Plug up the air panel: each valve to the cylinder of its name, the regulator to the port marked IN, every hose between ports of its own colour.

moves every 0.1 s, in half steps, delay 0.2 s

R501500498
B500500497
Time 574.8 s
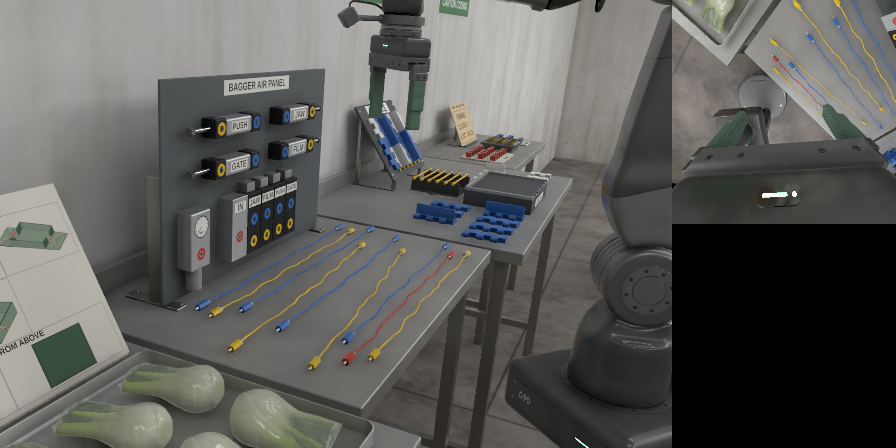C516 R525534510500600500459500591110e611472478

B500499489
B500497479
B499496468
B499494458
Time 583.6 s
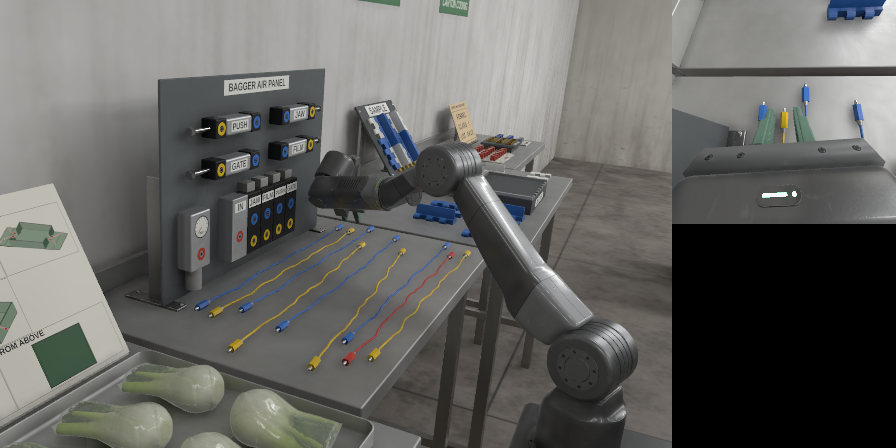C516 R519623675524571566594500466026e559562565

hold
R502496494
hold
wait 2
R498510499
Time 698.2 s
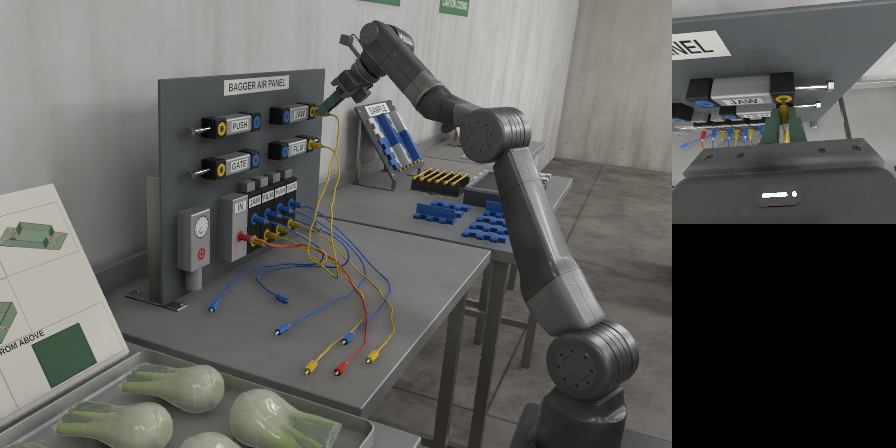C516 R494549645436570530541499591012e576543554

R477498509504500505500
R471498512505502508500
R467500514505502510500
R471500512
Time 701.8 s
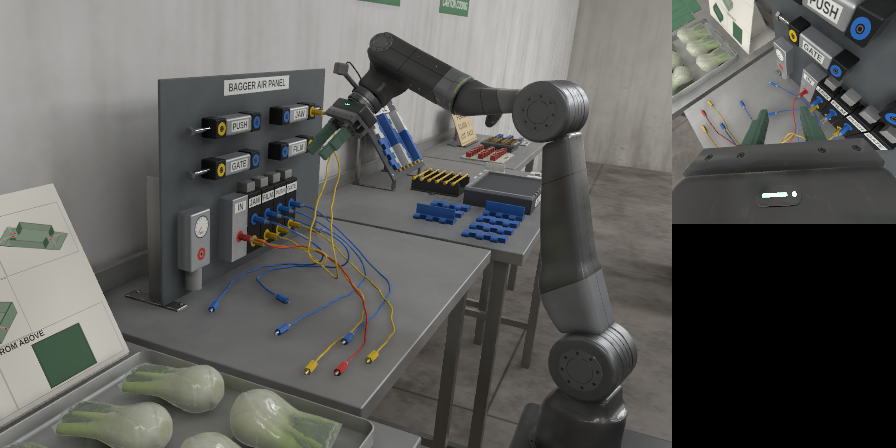C516 R492565575440570462446499584045e592527528

R482584443500462500500
R481588452500462500500
R480592461500462500500
R480596468500462500500
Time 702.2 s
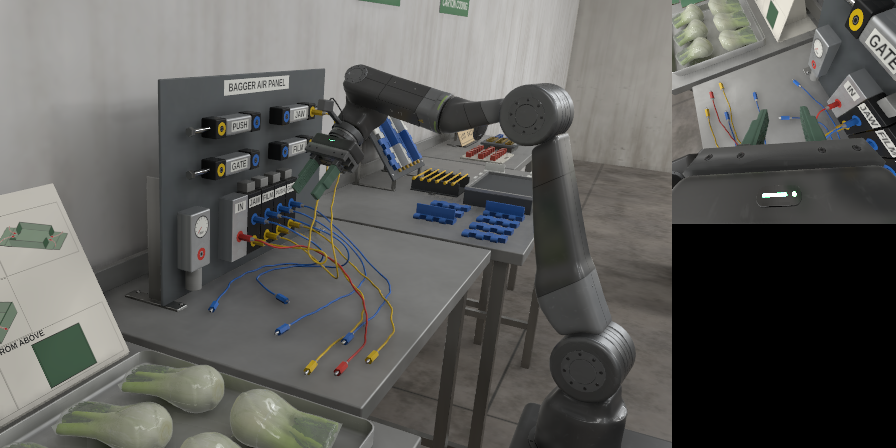C516 R488584562453571447424499565045e584530530

R480598475500462500500
R480598482500462500500
R482596488500464500500
R483592489500466500500
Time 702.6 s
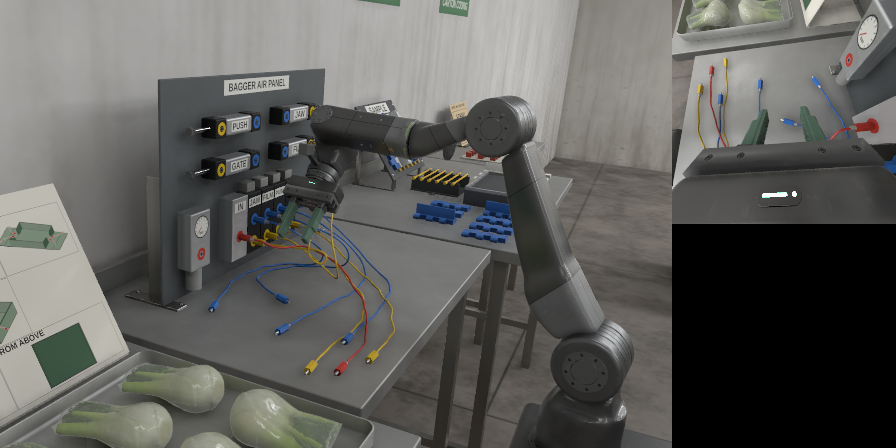C516 R483605557471570435409499541045e570538536

R489576491501472498500
R496554488501480498500
R499530490500488500500
hold
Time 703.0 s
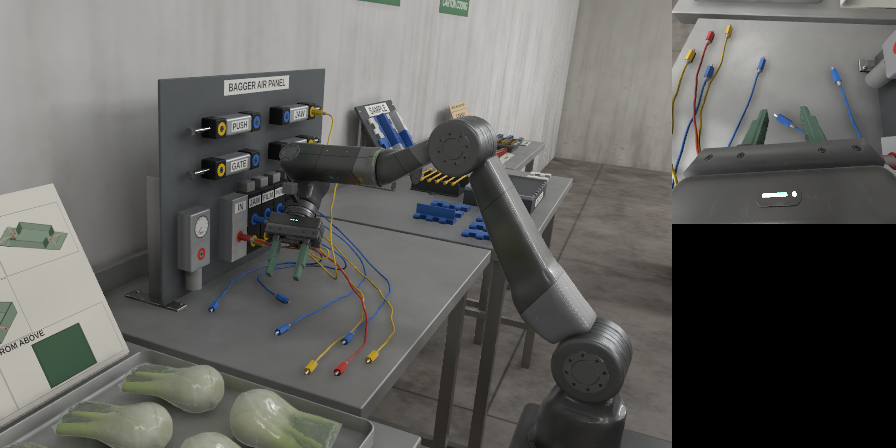C516 R481623554486571431402500519045e558547541

R501502498
hold
hold
hold
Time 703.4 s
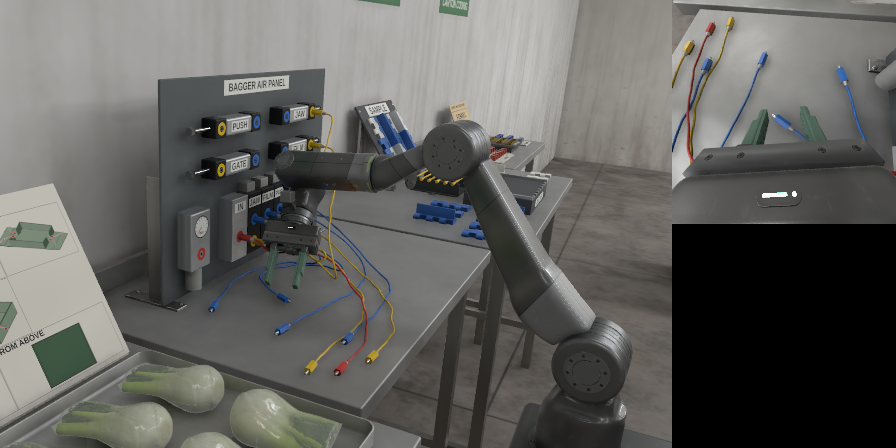C516 R481624554487571430402500519045e557548541

hold
hold
R506506499500494500494
R511512498500488500500
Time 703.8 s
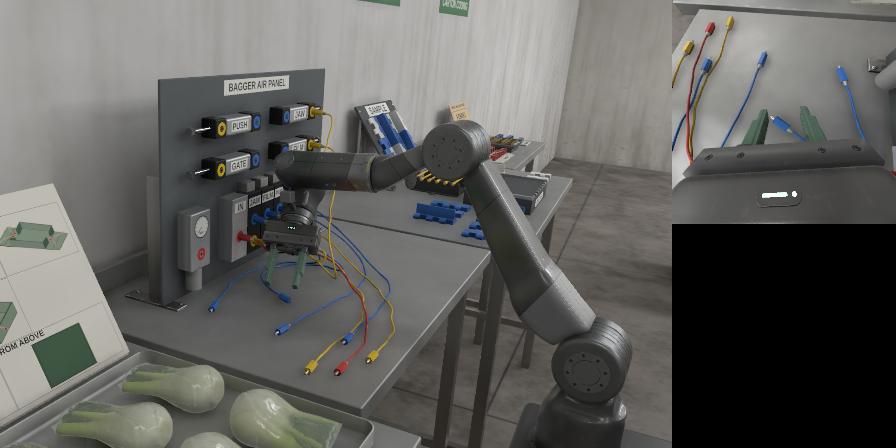C516 R481624554487571431402500519045e557548541

R513518499500488500500
R510520499500490500500
R506522499
R501522498
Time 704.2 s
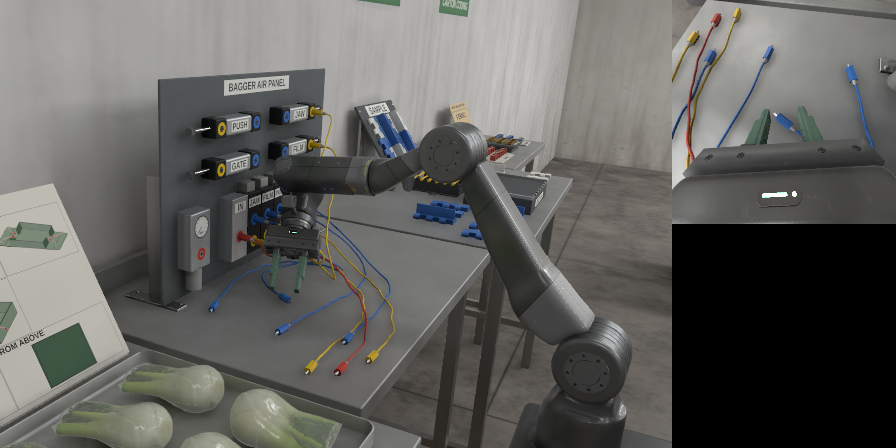C516 R483628554492571430401500510039e556549542

R501514498
hold
hold
hold
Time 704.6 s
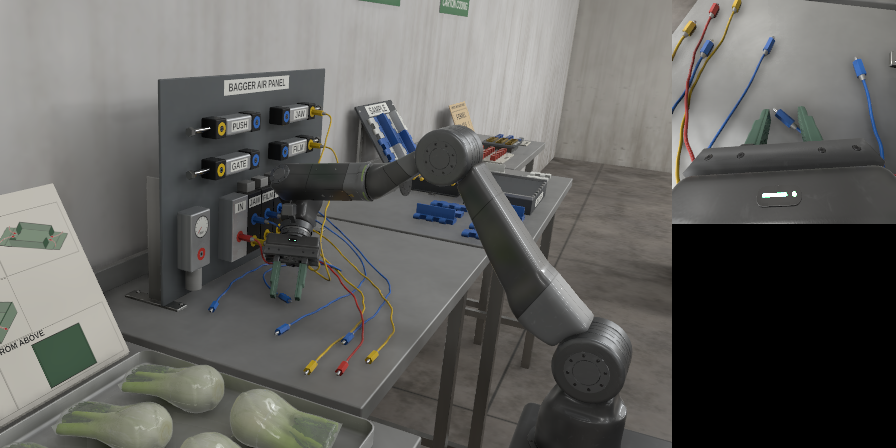C516 R483630554492571430401500510039e555550542

R501500498498500499461
hold
hold
R502498497
hold
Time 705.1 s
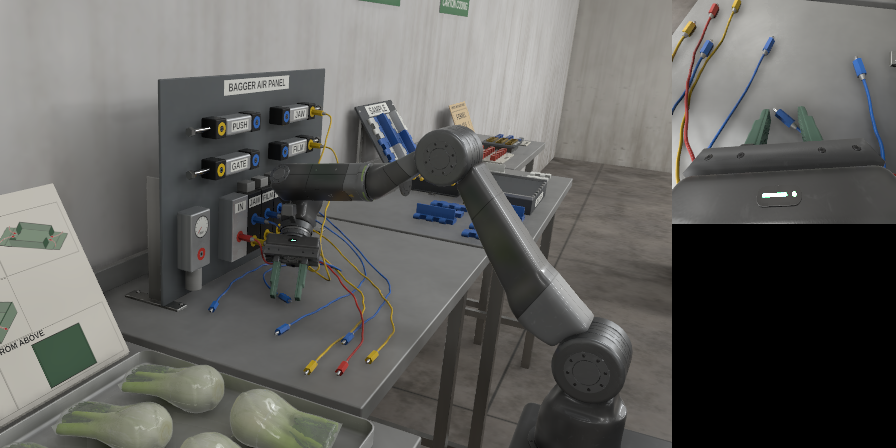C516 R483630554492571430401500511031e555551542

hold
hold
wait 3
R499480497499506502500
R501458496499516502500
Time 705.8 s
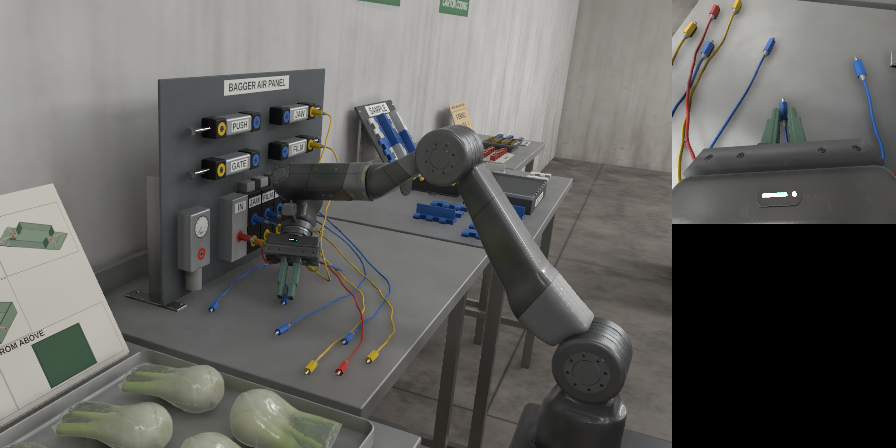C516 R483630554493571430401500511011e555550542

R507440493500526500500
R512432489500532500500
R514428490500536500500
R513428494500536500500
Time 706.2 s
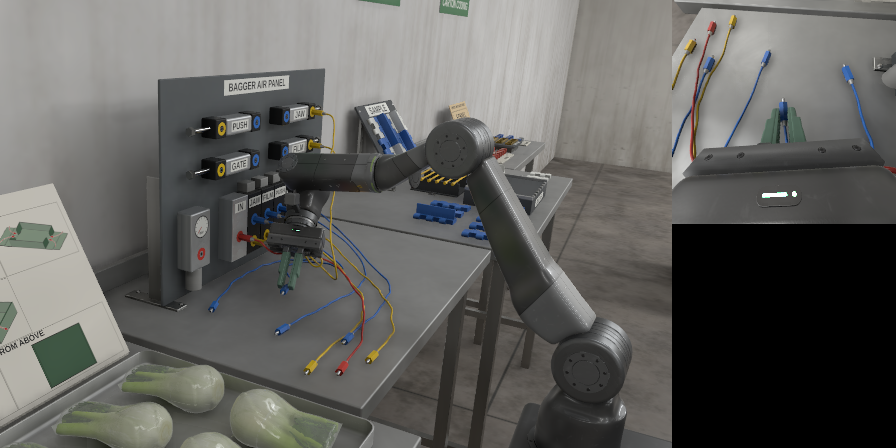C516 R483621553482571431403500525011e564542538

R516428501500536500500
R516428508500536500500
R516430515500536500500
R516432523500536500500
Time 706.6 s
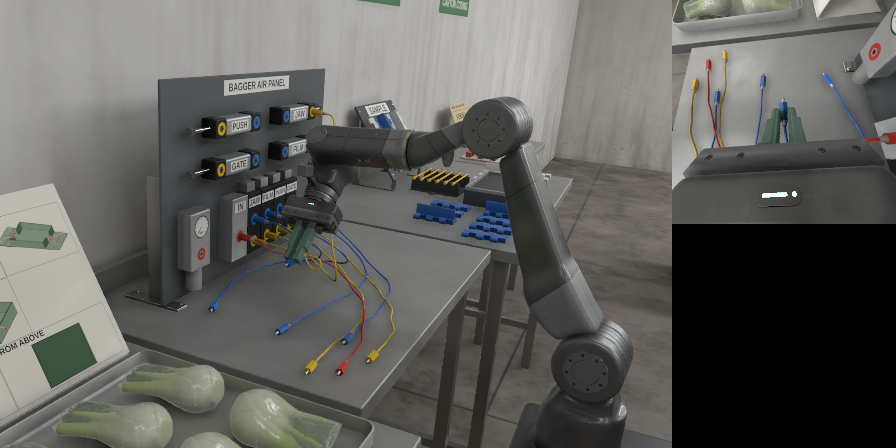C516 R486605553464570439414500550011e578532531

R516434530500538500500
R516436534500538500500
R516440541500536500500
R514444548502536501500
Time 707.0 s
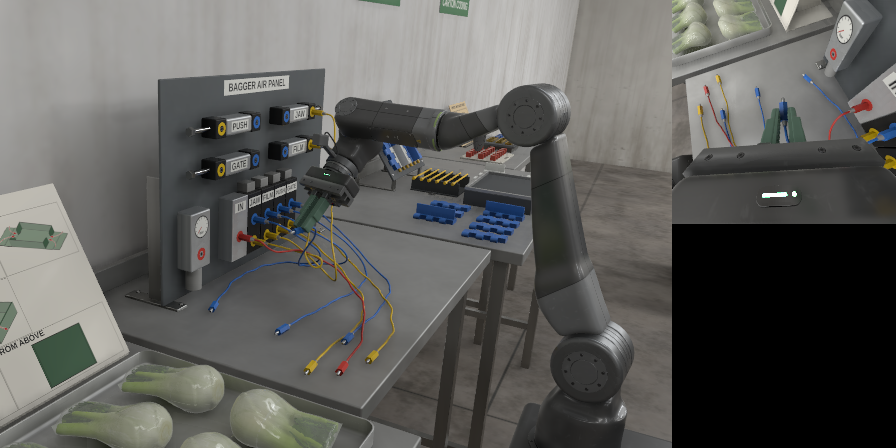C516 R489591558449570451431500573011e589527526

R512448551502536501500
R513450554500538500500
R512454558500538500500
R511458560500536500500
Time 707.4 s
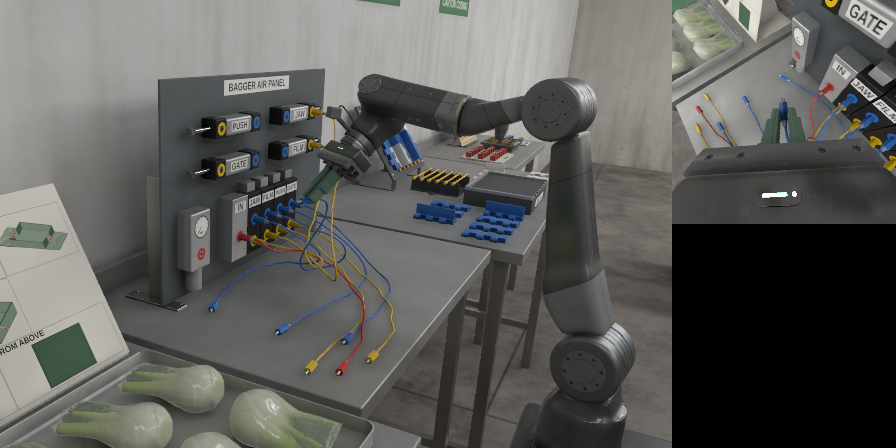C516 R492579569437571467454500589011e596525523

R509464563500536500500
R508466565502538501500
R506470568502538501500
R503474569500536500500
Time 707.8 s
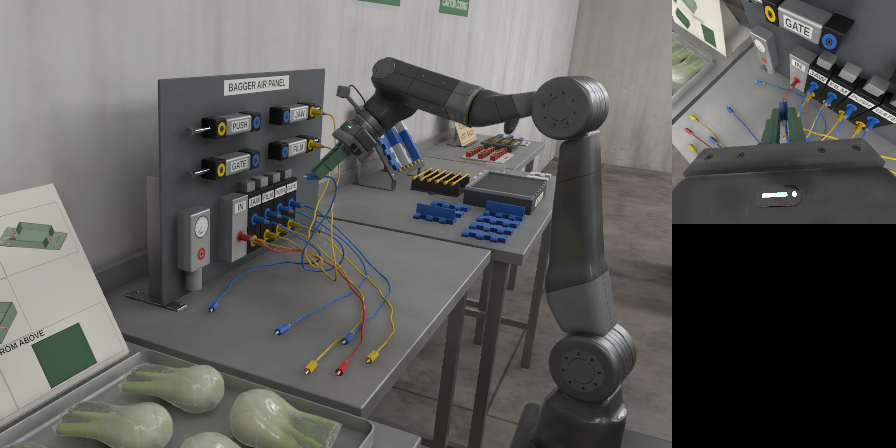C516 R495570585430570488484500599011e599524522

R497482570501536498500
R494486572503538499500
R486492569502538501500
R478500567500536500500
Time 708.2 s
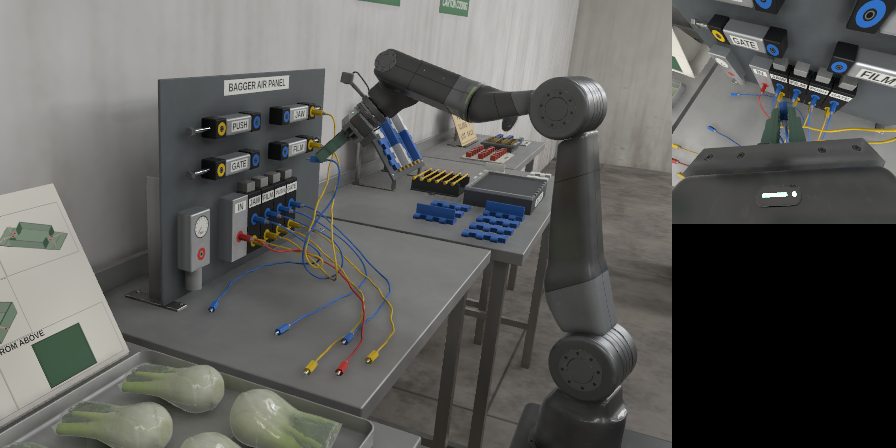C516 R495566598430571506508500600011e596525525

R467508555500534500500
R461514541502530501500
R466512526502524501500
R475506512502516501500
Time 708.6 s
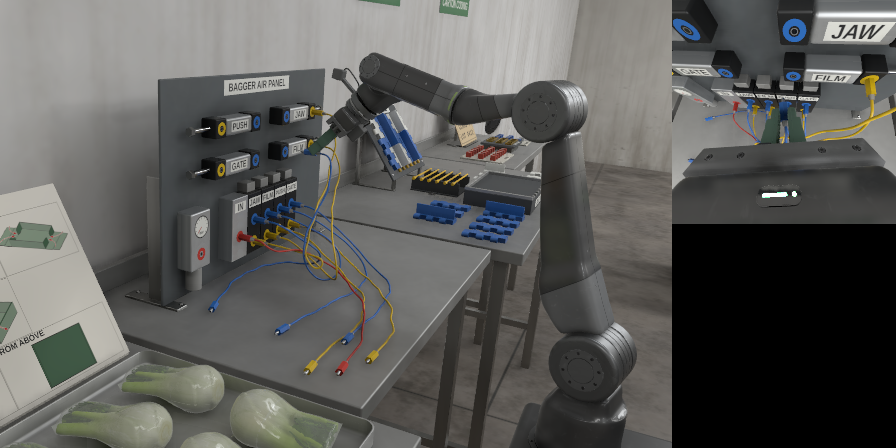C516 R489567612434571524534500594011e589528529

R488500504502508501500
hold
hold
hold
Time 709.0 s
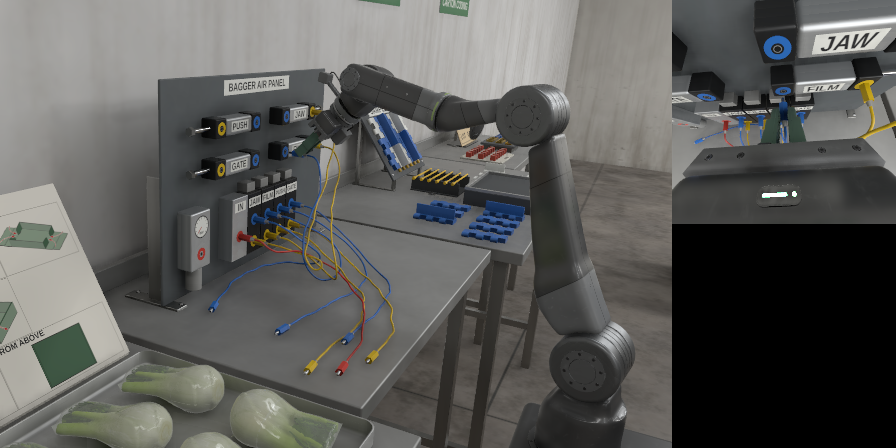C516 R484568615436570531543500590011e586529530

hold
R503500499
R504500501
hold
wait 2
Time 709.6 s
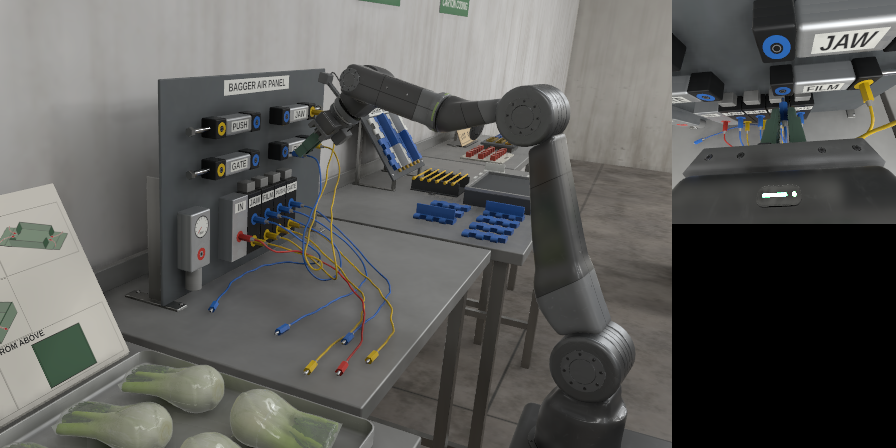C516 R484568615436570531543500590011e586529530

R497498501500502500500
R493496500500504500500
R489498502
R488498504
R488498507
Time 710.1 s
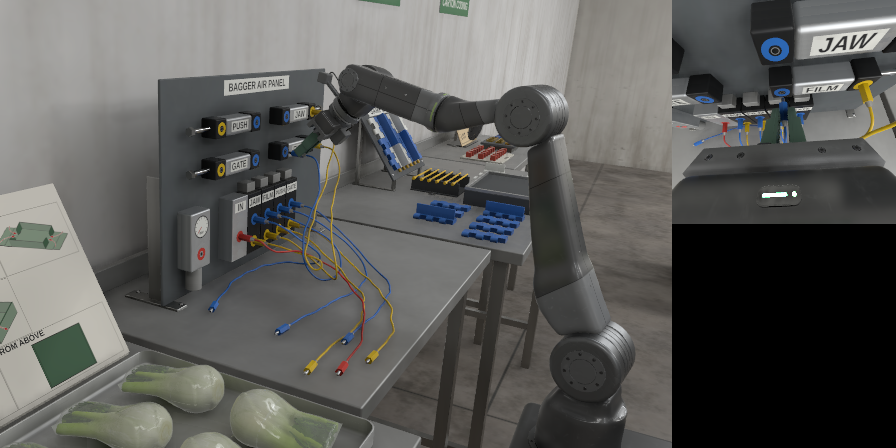C516 R483568616437570532545500590011e584530530

R487496506
R483498508
R476500511504500505500
R470500514505500508500
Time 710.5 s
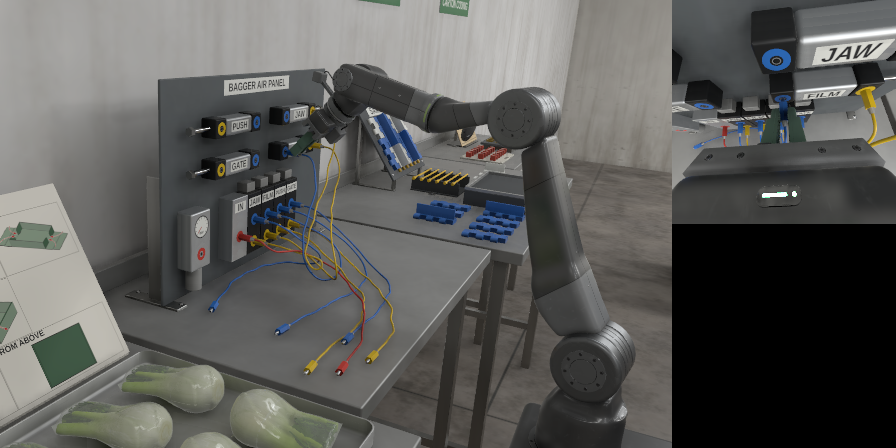C516 R481568617438571531545500589011e581531532

R466500516505500510500
R466502516
R473502511
R484500506504500505500
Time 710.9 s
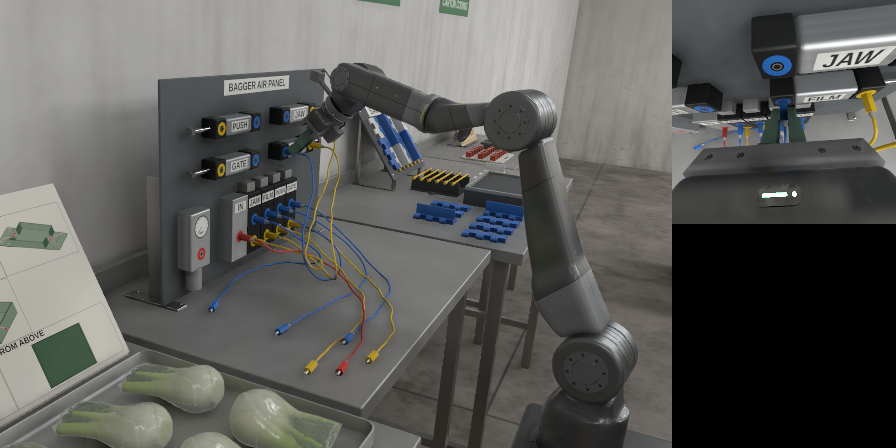C516 R479568618437571531544500590011e580532533

R493500503501500503500
R500500500502502501500
R504498498500502500500
R505498496
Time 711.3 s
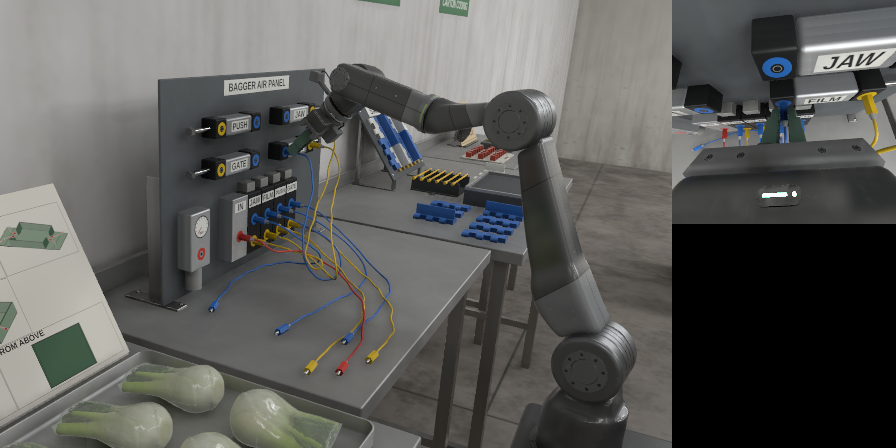C516 R479568618437571531544500590011e581531532

hold
hold
R504498498500500500528
hold
hold
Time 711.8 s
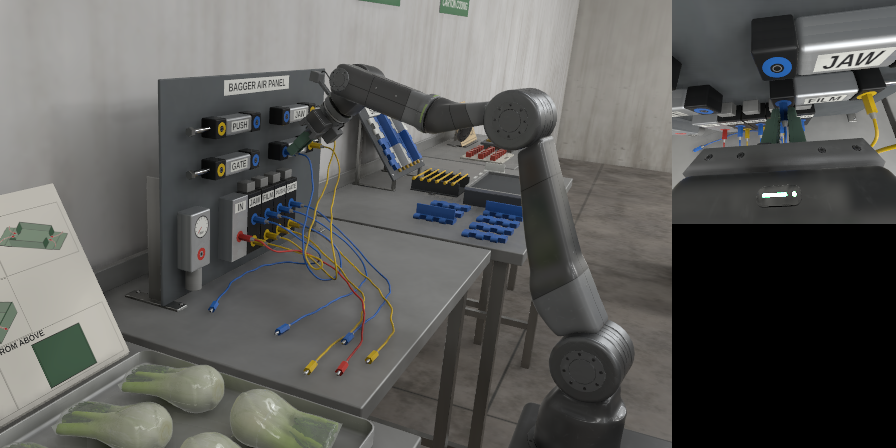C516 R479568618437570532545500589011e581531532

hold
hold
hold
R507492490500496500500
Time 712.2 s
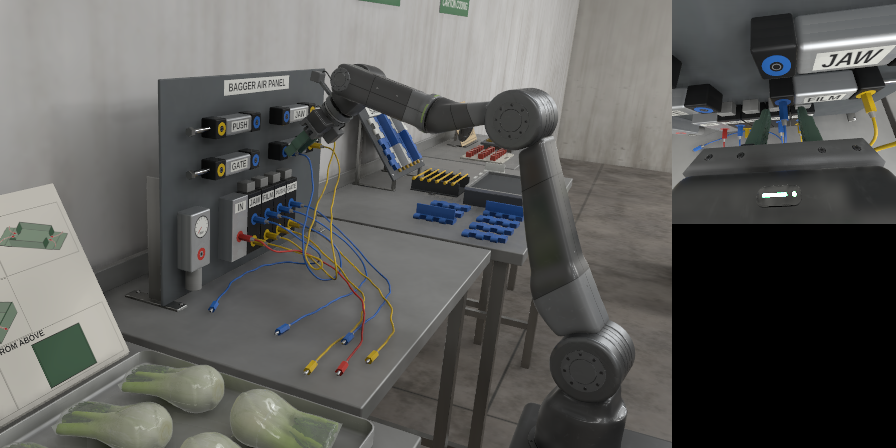C516 R480568618437571532545500589039e582531532

R517478478500490500500
R515474455500482500500
R499486425500472500500
R479504408500468500500
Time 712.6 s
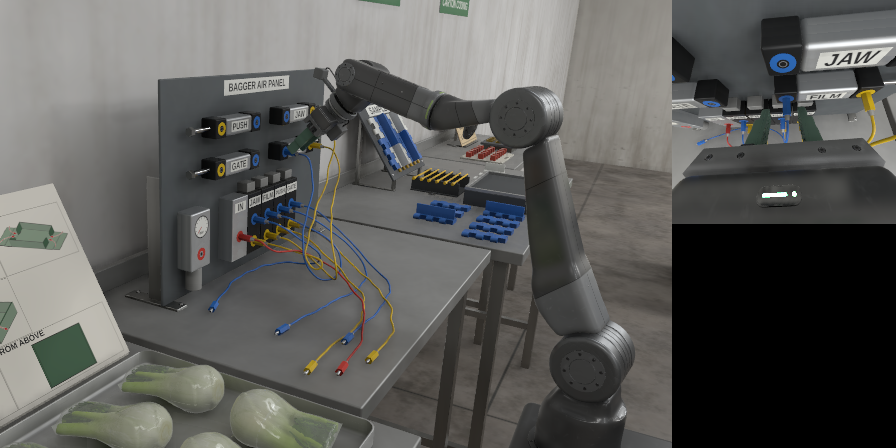C516 R482565613435571527538500592039e585529530

R470524404500466500500
R466538406498464499500
R466548413498464499500
R465556418500464500500
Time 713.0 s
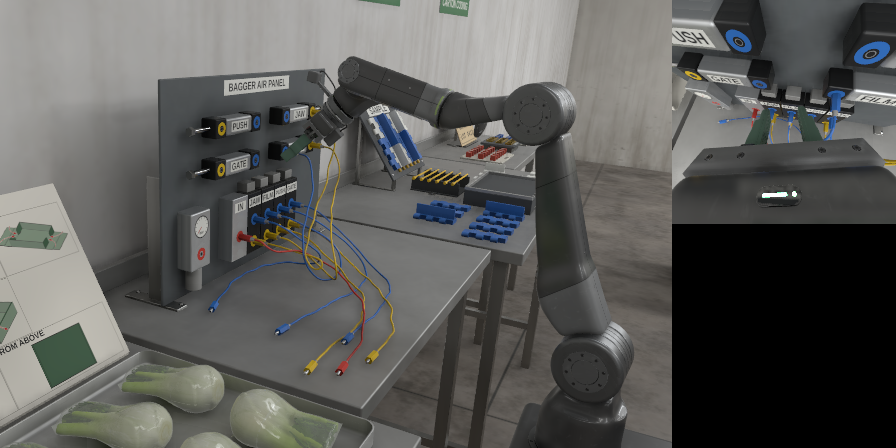C516 R475571590430571507510500599039e587528525

R466560420500464500500
R466562423500464500500
R465564425499464502500
R464564427499464502500
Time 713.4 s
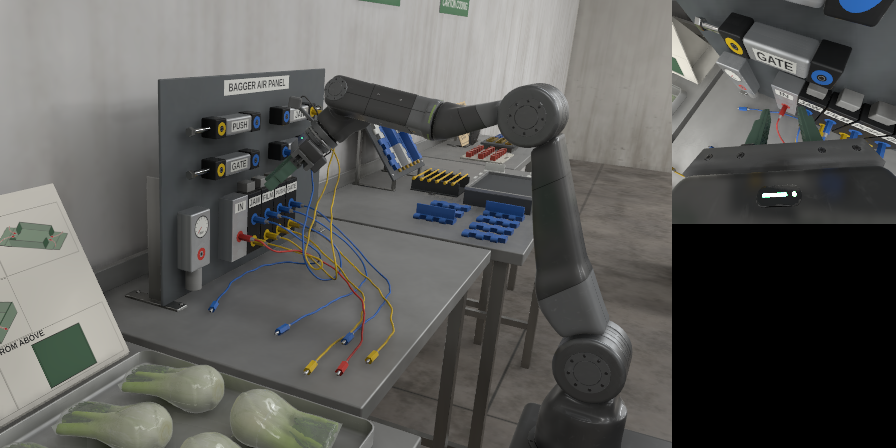C516 R467584573431571489483499599039e583529525

R464566427500464500500
R466566428500464500500
R467564426498464499500
R466564428500464500500
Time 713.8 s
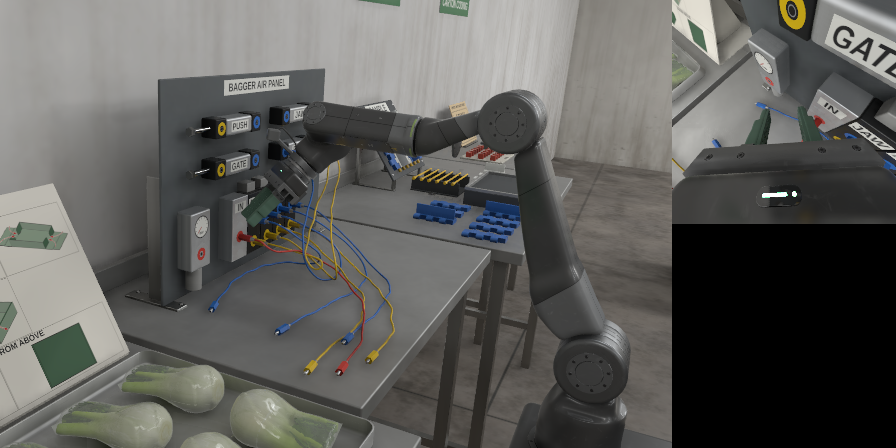C516 R459599558436571470457500590039e574533526

R465568429500464500500
R468570439499466502500
R472570451499470502500
R480558465500476500500
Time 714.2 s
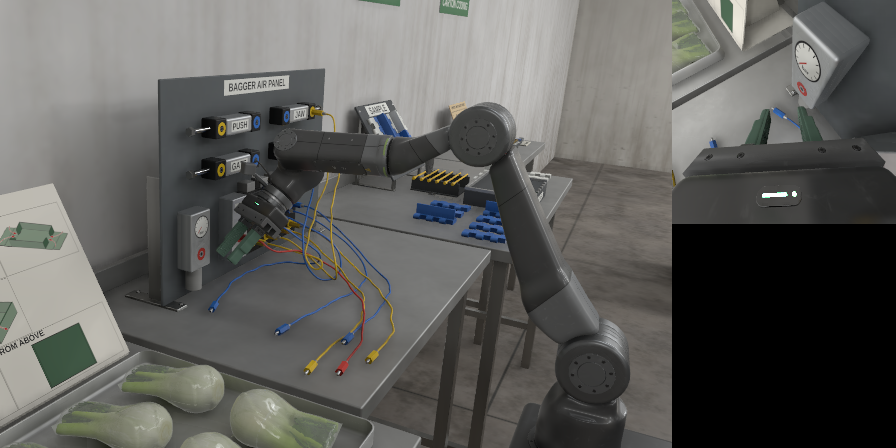C516 R452613545445571456437500578039e562540527

R488546478500480500500
R495528490500488500500
hold
hold
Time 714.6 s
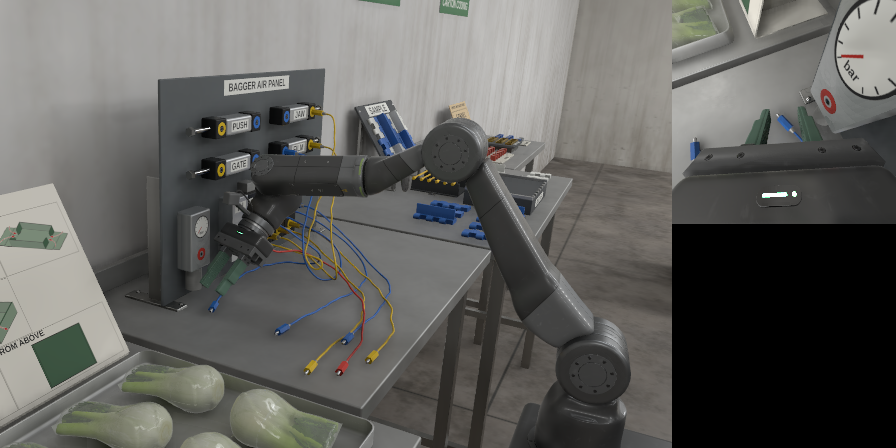C516 R448623540452571448427500568039e554546529

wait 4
R502498501
hold
R500498500
hold
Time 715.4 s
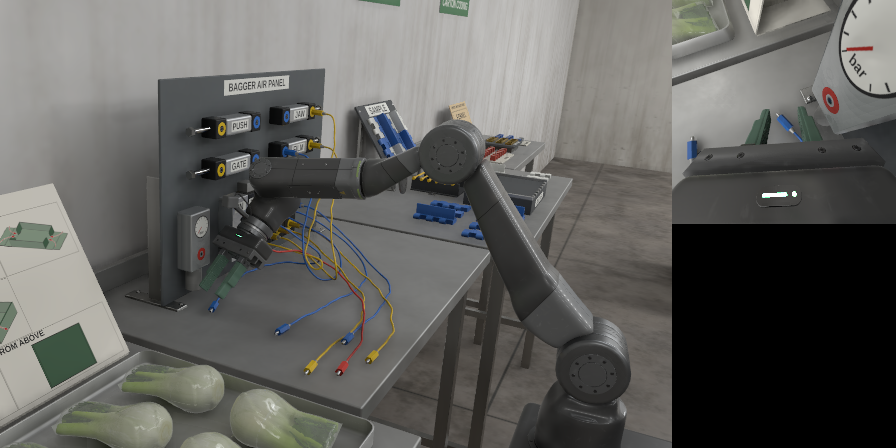C516 R448623540452571448427500568039e554546529

hold
R504514501500496500500
R506528502500492500500
R504532501
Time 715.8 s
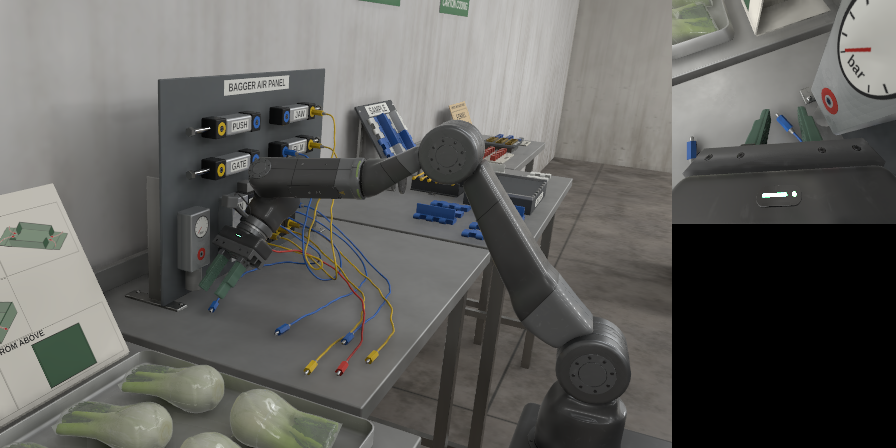C516 R448624540453571448426500567039e553547530

R503526499
R503514499
hold
hold
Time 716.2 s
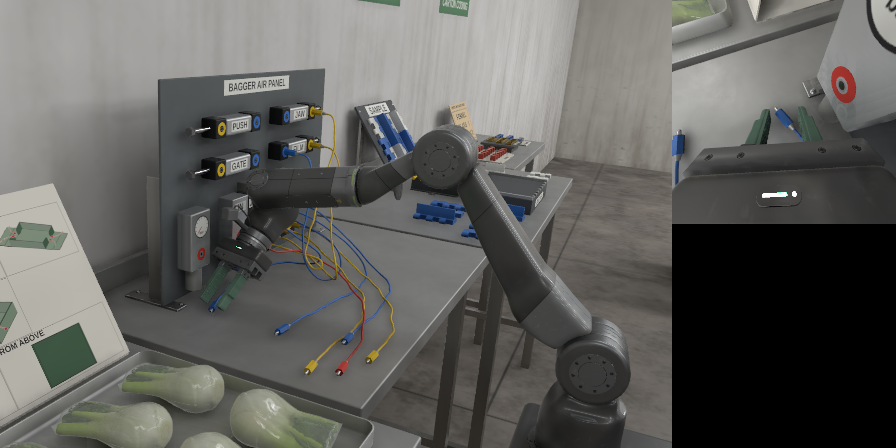C516 R448630540454571446424500565039e551549531

R501498498500500500461
hold
hold
hold
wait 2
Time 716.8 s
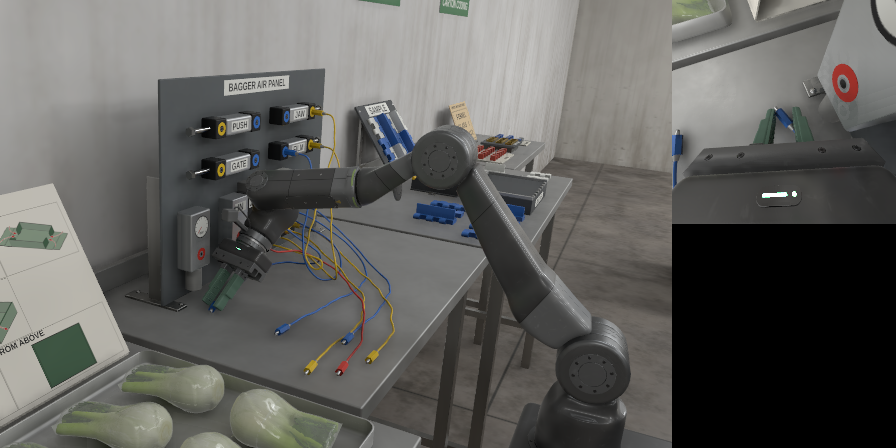C516 R448630540454571446424500565012e551549531

hold
hold
R508480498500506500500
R516454501500514500500
R526426515500522500500
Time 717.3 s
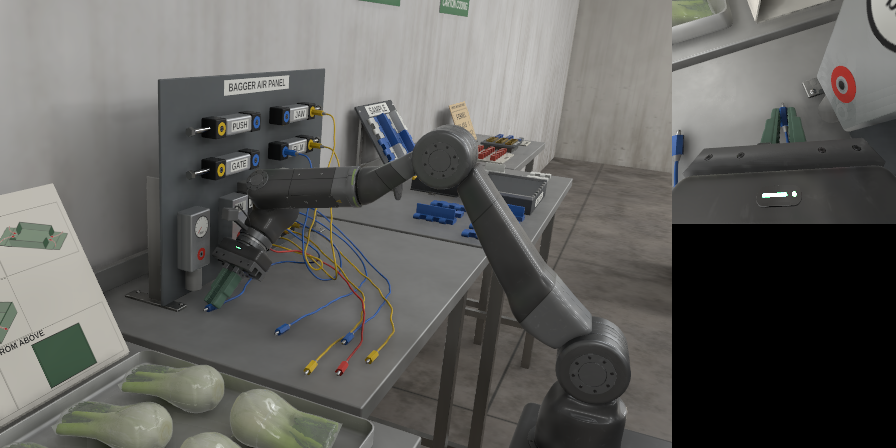C516 R448630540454571447425500566011e552548530

R535418530500530500500
R540416545500534500500
R543418554500536500500
R544422560500536500500
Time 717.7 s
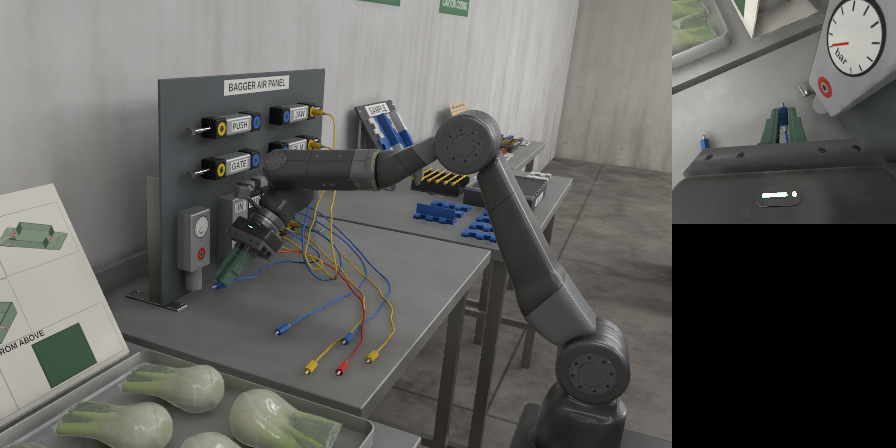C516 R454614544444571456438500579011e566537527

R546424561500536500500
R546424566502536501500
R546424566503536499500
R545426567501536498500
